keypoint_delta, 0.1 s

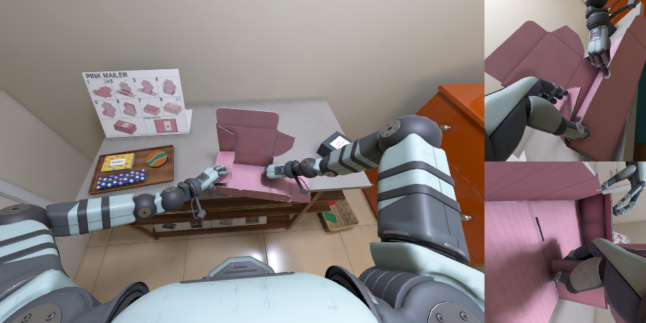R 123 681 390, -8 90 44, -100 -6 -5, 0, tips 14 32 104, 18 41 104, 3 41 103, -10 40 101. L -86 603 322, 29 89 35, -57 46 -68, 64, tips 13 -6 107, 18 -81 107, 4 -84 106, -10 -83 102. Base. Head -4 56. Camera 1497, 0 83 56, 100 0 0

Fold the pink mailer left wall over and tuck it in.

R501515502502500498502500498t502526487i498486492m501496498r500500500 L505496509503495503487515481t500487500i500506501m500502500r500500500 B500500500
